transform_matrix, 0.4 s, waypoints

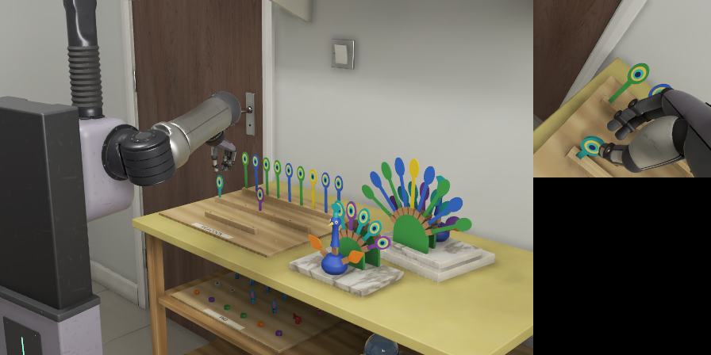R 627 124 115, 2 20 -98, 99 -17 -2, 14, tips 13 26 105, 20 52 105, 5 53 106, -8 34 55. Base. Camera -918 -1206 660, 77 58 -27, 60 -80 -1
matrix: 0.170 0.985 0.020 0.627 0.964 -0.171 0.202 0.124 0.202 -0.015 -0.979 0.115; gripper: 0.014; thumb: 0.013 0.026 0.105; index: 0.020 0.052 0.105; middle: 0.005 0.053 0.106; ring: -0.008 0.034 0.055
base: 0.000 0.000 0.000

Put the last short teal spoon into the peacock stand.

matrix: 0.178 0.984 0.027 0.628 0.961 -0.179 0.210 0.128 0.211 -0.011 -0.977 0.093; index: 0.020 0.053 0.105; middle: 0.005 0.053 0.105
